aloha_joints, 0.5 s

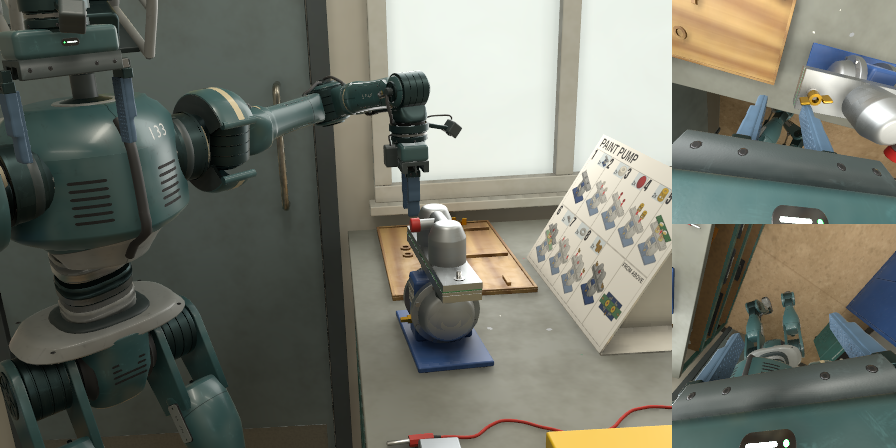R joints 155 37 -111 103 -37 100 -119, 319 -149 425, 0 0 -100, 0 -100 0, 110. L joints 81 102 -69 121 -82 99 69, 290 454 194, 1 -1 -100, 76 -65 1, 42. Torso joints 409. Base. Camera 1057 -465 558, -69 65 -31, 70 71 -6
[1.412, 1.786, -1.200, 2.108, -1.427, 1.728, 1.209, 0.38, 2.698, 0.639, -1.944, 1.799, -0.648, 1.744, -2.073, 1.00, 0.409, 0.000, 0.000, 0.000]

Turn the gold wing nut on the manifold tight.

[1.387, 1.698, -1.184, 1.962, -1.469, 1.745, 1.149, 0.38, 2.698, 0.640, -1.944, 1.799, -0.649, 1.744, -2.074, 1.00, 0.409, 0.000, 0.000, 0.000]
